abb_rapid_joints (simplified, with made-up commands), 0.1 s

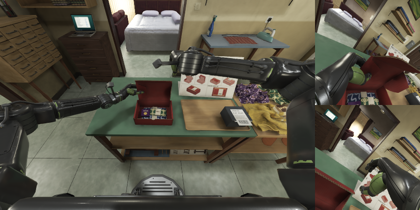R joints 101 34 -94 109 35 -74 83, 594 -79 1118, 47 2 -88, 88 3 47, 55, tips 15 12 124, 24 82 125, 6 82 125, -10 40 66, -22 40 59. L joints 77 46 -107 84 66 15 95, 602 95 960, 10 -96 -27, -100 -10 -2, 3, tips 14 -40 123, 23 -58 124, 4 -58 123, -11 -43 56, -22 -42 50. Torso joints 434. Base. Head 0 49. Camera 102 1 1401, 66 0 -75, 0 -100 0
T_ROB_R: MoveAbsJ [100.7,33.6,-93.7,108.6,34.8,-73.8,83.2], v10, fine, tool0;
T_ROB_R: g_MoveTo 54.8;
T_ROB_R: Set_thumb [15.0,12.0,124.0];
T_ROB_R: Set_index [24.1,81.8,125.1];
T_ROB_R: Set_middle [6.4,81.9,125.2];
T_ROB_R: Set_ring [-9.9,40.2,65.7];
T_ROB_R: Set_little [-21.6,39.5,59.2];
T_ROB_L: MoveAbsJ [77.0,45.7,-106.8,84.1,65.8,15.5,94.8], v10, fine, tool0;
T_ROB_L: g_MoveTo 3.1;
T_ROB_L: Set_thumb [13.9,-40.1,122.7];
T_ROB_L: Set_index [22.8,-58.1,124.2];
T_ROB_L: Set_middle [4.4,-58.4,122.8];
T_ROB_L: Set_ring [-10.6,-42.9,55.8];
T_ROB_L: Set_little [-22.4,-42.3,50.5];
Set_torso [434.4];
Set_base [0.0,0.0,0.0];
Set_head [0.0,48.8];

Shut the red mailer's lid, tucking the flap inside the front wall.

T_ROB_R: MoveAbsJ [100.6,24.5,-93.5,103.8,34.5,-79.1,86.2], v400, fine, tool0;
T_ROB_R: g_MoveTo 54.6;
T_ROB_R: Set_thumb [14.5,11.9,123.7];
T_ROB_R: Set_index [24.1,81.6,125.0];
T_ROB_R: Set_middle [6.4,82.3,125.3];
T_ROB_R: Set_ring [-10.1,40.1,65.3];
T_ROB_R: Set_little [-21.0,39.2,59.3];
T_ROB_L: MoveAbsJ [76.8,45.7,-106.6,84.1,65.9,15.4,94.6], v10, fine, tool0;
T_ROB_L: g_MoveTo 0.0;
T_ROB_L: Set_thumb [16.8,-55.3,116.7];
T_ROB_L: Set_index [21.4,-48.3,120.3];
T_ROB_L: Set_middle [4.8,-46.7,116.1];
T_ROB_L: Set_ring [-10.8,-43.0,55.8];
T_ROB_L: Set_little [-22.0,-42.4,50.3];
Set_torso [435.3];
